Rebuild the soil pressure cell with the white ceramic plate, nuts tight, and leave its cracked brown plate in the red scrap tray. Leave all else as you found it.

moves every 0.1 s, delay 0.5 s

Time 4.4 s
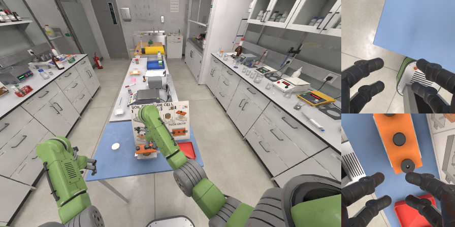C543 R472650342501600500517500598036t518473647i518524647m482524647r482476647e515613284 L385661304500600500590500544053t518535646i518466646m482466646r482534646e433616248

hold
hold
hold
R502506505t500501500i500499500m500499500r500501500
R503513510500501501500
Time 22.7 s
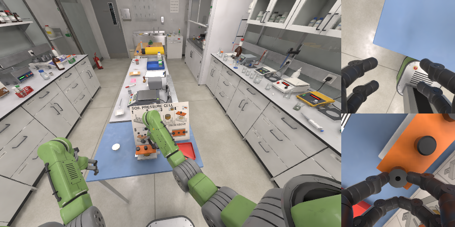C543 R471666351500600500414500551019t519483645i518518645m482504641r482496641e513620290 L385662304500600500590500544057t518537647i518464646m482464646r482536646e433618247

R502497499500504500500t501499500i500501500m500501500r500499500
R507497500500535500500t500499500m500501500
R509498500500553500500t500499499i500500499m500501499r500499499
R510499499500558500500t500498500i500501500m500501500r500499500
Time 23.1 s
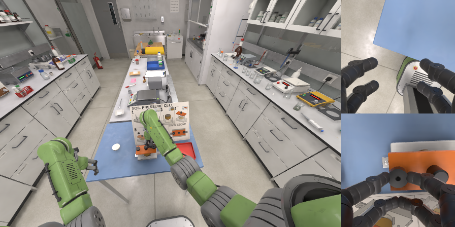C543 R468666352500600500406500465019t518483645i518518646m482505641r482495641e512617290 L385662304500600500590500544057t518537647i518464646m482464646r482536646e434618247

R510499497500558500500t500497500i500502500m500502500r500498500
R509500495500558500500i500502500
R508500493500558500500t500499500m500503501r500497501
R506499492500558500500t500501500m500509503r500491503
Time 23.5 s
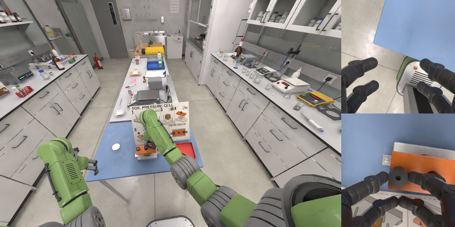C543 R469665352500600500400500503025t519480646i518521646m482507642r482493642e513618290 L385662304500600500590500544057t518537647i518464646m482464646r482536646e433618247

R504500491500558500500t499503501i500496501m500505505r500495505
R503501490500558500500t499503501r500497504
R502501492500545500500t499504501m500500502
R501500496500522500500t500499500i500494500
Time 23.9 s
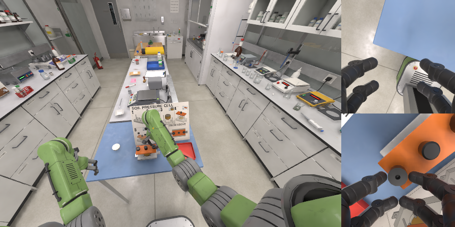C543 R472665351500600500430500571029t519477646i518522646m482509642r482491642e515623289 L385662304500600500590500544057t518537647i518464646m482464646r482536646e433618247

Rt500518492i500474488m500475487r500524488
Rt500534481i500455470m500456469r500543470
Rt500538476i500451462m500457464r500543464
R501499499t500535479i500454467m500464472r500536472
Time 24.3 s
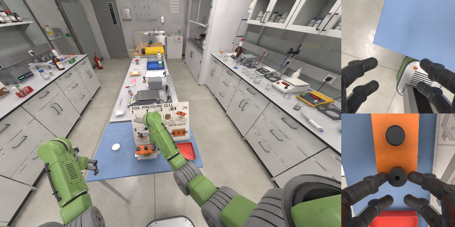C543 R474666347500600500514500599024t518480647i518520647m482515647r482485647e516627287 L385662304500600500590500544057t518537647i518464646m482464646r482536646e433618248

R501499500500496500500t501534481i500455469m500465474r500535474
R501499503500476500500t501534481
R501499507500454500500i500454468m500465473r500536473
R499499508500444500500r500535473
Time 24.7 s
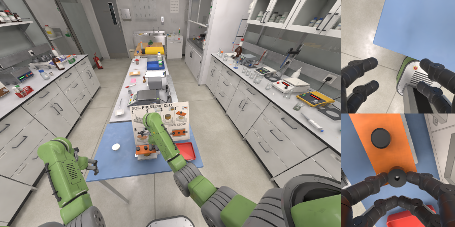C543 R474666347500600500519500598019t518481646i518517646m482504642r482495642e516627286 L385662304500600500590500544057t518537647i518464646m482464646r482536646e433618247

R497498507500443500500i500455469m500466474r500535474
R495498506500443500500
R494499505500443501500
R493499503500443501500
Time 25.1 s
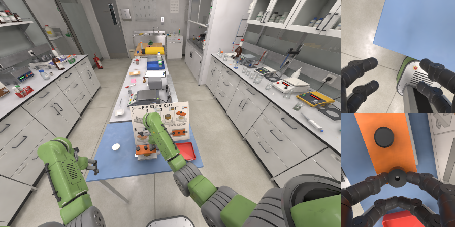C543 R474666348500600500494500600019t519482646i518517646m482504642r482495642e515625288 L385662304500600500590500544057t518537647i518464646m482464646r482536646e433618248

R493498501500443500500t499533482i500456470m500466475r500534475
R493498499500443500500
R493499498500446500500t500526488i500464480m500473483r500527483
R496498497500464500500t500509497i500486495m500490495r500510495
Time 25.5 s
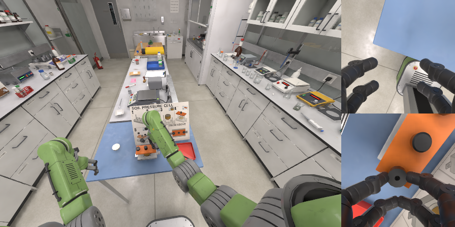C543 R472666351500600500420501560019t519482646i518517646m482504642r482495642e514621290 L385662304500600500590500544057t518537647i518464646m482464646r482536646e433618247

R500498498500489500500t501500500i500500501m500499500r500500501
R505498500500520500500t500499500i500501500m500501500r500499500
R509498501500545500500t500499499i500501499m500501499r500499499
R511498499501557500500t500498499i500501499m500501499r500499499
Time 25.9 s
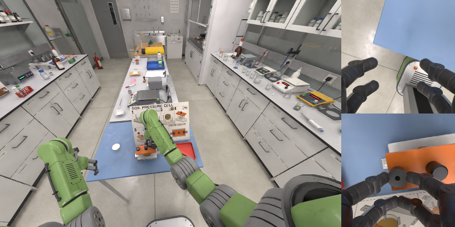C543 R468666352500600500404500470019t519482646i518517646m482504642r482495642e512618290 L385662304500600500590500544057t518537647i518464646m482464646r482536646e434618247

R510498498501559500500t500497499i500502499m500503499r500497499
R509499496500558501500m500503500r500498500
R509500494500558501500t500500501
R508500492500558500500m500509502r500491502
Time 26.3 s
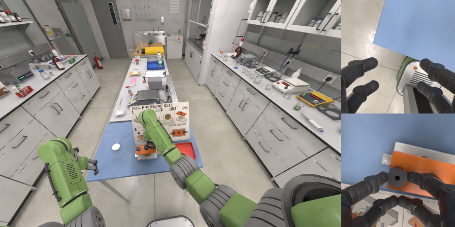C543 R469665352500600499400500491025t519479646i518520647m482507643r482492643e512619290 L385662304500600500590500544057t518537647i518464646m482464646r482536646e434618247

R505500491500558500500t500500501i500498500m500506504r500495504
R503500490500558500500t500504501i500496501m500504504
R502501491500554500500
R501501494500534500500t499505500i500496500
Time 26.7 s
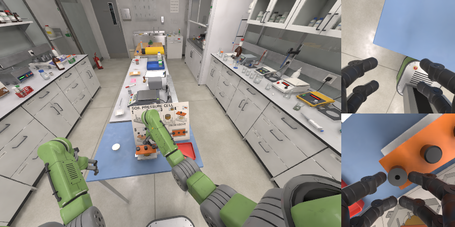C543 R472665351500600500423500563029t519477645i518522646m482509642r482490643e514623289 L385662304500600500590500544057t518537647i518464646m482464646r482536646e433618247

Rt499509497i500488496m500488496r500512496
Rt500526487i500464480m500465479r500535479
Rt500538476i500449462m500453462r500547462
Rt500535479i500453467m500464471r500536471
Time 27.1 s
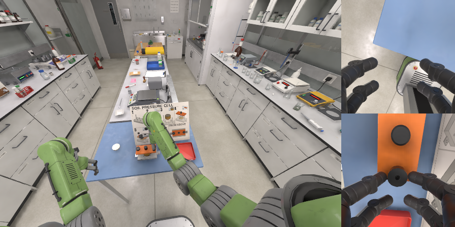C543 R474665348500600500499500600025t519479647i518520647m482516646r482485646e515627287 L385662304500600500590500544057t518537647i518464646m482464646r482536646e433618247

Rt500532481i500456471m500467476r500532476
R501498502500488500500t501530484i500458474m500469479r500530479
R501498505500465500500t501529484i500459474m500470479
R500498507500449501500
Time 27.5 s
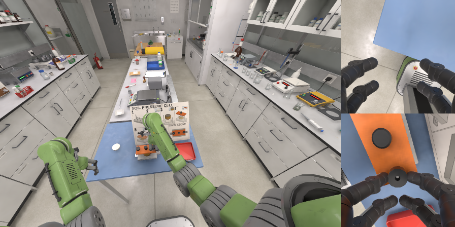C543 R474666347500600500518500598019t518482646i518517646m482505642r482496642e515628286 L385662304500600500590500544057t518537647i518464646m482464646r482536646e433618247

R498498508500443501500
R497498507500442500500
R495498506500443500500
R494498504500443500500
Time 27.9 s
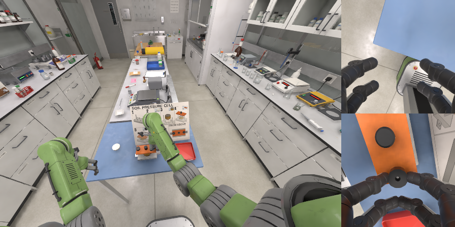C543 R474666348501600500494500600019t519483646i518518646m482505642r482496642e515627287 L385662304500600500590500544057t518537647i518464646m482464646r482536646e433618248

R493498502500443500500
R493498500500443500500
R493498498500443500500
R495498498500454500500t500515494i500477490m500483491r500516491
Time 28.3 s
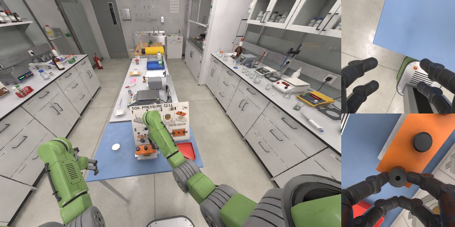C543 R472666352500600500415500552019t519482646i518518646m482505642r482496642e514623290 L385662304500600500590500544057t518537647i518464646m482464646r482536646e433618247

R498498498500475500500t500499500i500499500m500499500r500501500
R503497499500505500500i500501500m500501500r500499500e501494500 Le499501501
R507497500500535501500t500499500m500501500r500499500
R509498500500552501500t500499499i500501499m500501499r500499499
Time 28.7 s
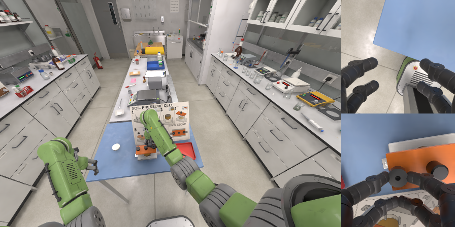C543 R468666352501600500404500471019t519483646i518518646m482505642r482496642e512619290 L385662304500600500590500544057t518537647i518464646m482464646r482536646e434618247

R510500498500557500500t500498500m500502500r500498500
R510499497500558500500t500495500i500503500m500510502r500490502
R509499495500558500500t499496501m500512503r500488503
R508500493500558500500t499498501m500511503r500488503
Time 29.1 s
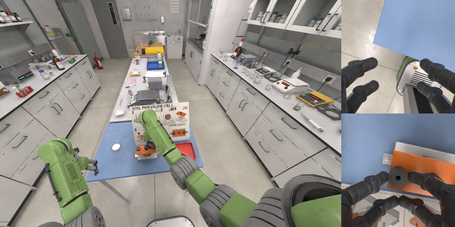C543 R469666352500600500402500482025t519480646i518521647m482507643r482493643e512619290 L385663304500600500590500544057t518537647i518464646m482464646r482536646e434620247

R506500491500559500500t499501501m500507502
R504500491500559500500t500505500i500496500m500497501r500502501
R503501490500558500500t500506499m500496500
R502501492500544500500t500506499i500496500m500495500
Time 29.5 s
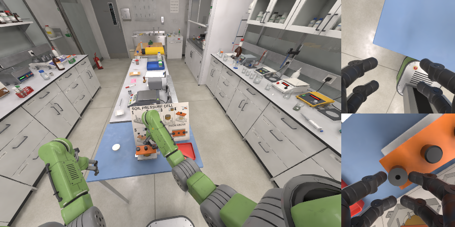C543 R472666351500600500422500563031t519476646i518523646m482515645r482485645e514623289 L385663304500600500590500544057t518537647i518464646m482464646r482536646e433620247

R501500496500521500500t500500499i500496500m500497500r500504500
R501499499500506500500t500508497i500488496m500489496r500511496
Rt500527487i500463480m500464479r500536479
Rt500542473i500448458m500451457r500549457
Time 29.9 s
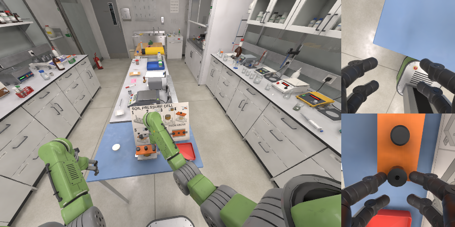C543 R474666348500600500500500600026t518479647i518521646m482518647r482482646e515627287 L385663304500600500590500544057t518537647i518464646m482464646r482536646e433620247

R501499501500486501500t500544468i500445451m500456457r500544457
R501499505500464501500t500543470i500447454m500458461r500542461
R500498508500448500500t500541473i500448457m500459464r500541465
R498498508500443500500t501540474i500448458m500460465r500540466
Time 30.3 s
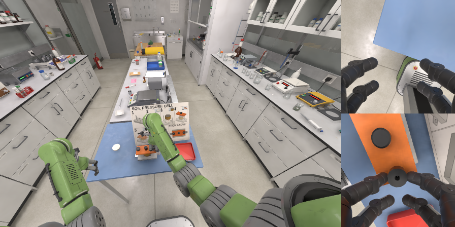C543 R474667347500600500519500598020t518481646i518518646m482505642r482494642e515628286 L385663304500600500590500544057t518537647i518464646m482464646r482536646e433620247

R497498507500443500500
R495498506500443500500i500448459m500460466
R493498504500443500500t499539474
R493498502500443501500t499539475i500449460r500539467
